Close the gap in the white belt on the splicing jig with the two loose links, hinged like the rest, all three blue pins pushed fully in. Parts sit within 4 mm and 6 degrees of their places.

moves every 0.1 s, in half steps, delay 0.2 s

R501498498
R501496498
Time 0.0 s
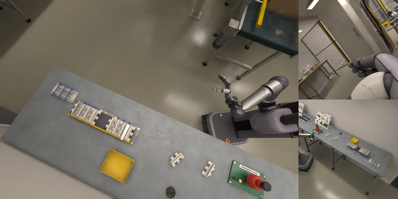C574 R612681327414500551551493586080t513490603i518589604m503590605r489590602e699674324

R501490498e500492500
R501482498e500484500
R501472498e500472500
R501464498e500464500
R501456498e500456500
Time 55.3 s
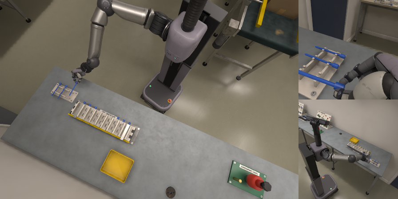C574 R396710337473577442410500543002t513529604i514548606m505538553r492536547e455634408

R609500471500510502500
R618502460
R621502451500504500500
R620504447
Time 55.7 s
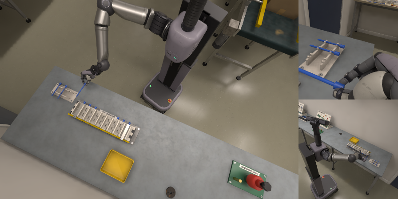C574 R410710334469576443412500548002t514529605i514548606m505538553r492536547e455633407

R618504448
R614506448
R602510450
R585516454
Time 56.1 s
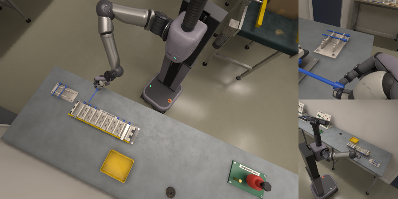C574 R433711324468576443413500549002t514529605i514548606m505538553r492536547e457631393

R563518459
R544516466
R525510472
R511506480
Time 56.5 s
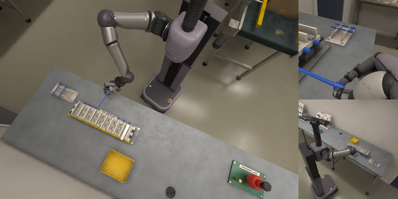C574 R445714317468576444413500549002t514529605i514548606m505538553r492536547e459632381

R502500488
hold
hold
hold
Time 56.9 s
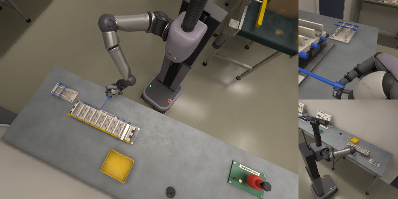C574 R446714314468576444413500549002t514529605i514548606m505538553r492536547e460633378

R500500500500494500500
R500502500500490500500
R498502500500488500500
R498500500500490500500
hold
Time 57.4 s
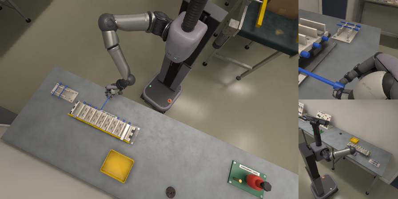C574 R446715314471576442411500545002t514529605i514548606m505538553r492536547e459633379

hold
hold
R501498496
R501498494
R501500492
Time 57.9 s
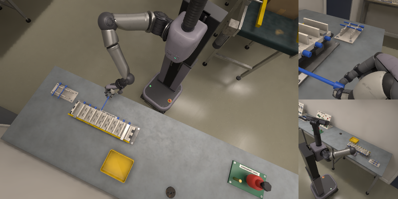C574 R446715314473576442409500542002t514529605i514548606m505538553r492536547e459633380

R499500490
R498498488
R496498488
R499498492500498500500
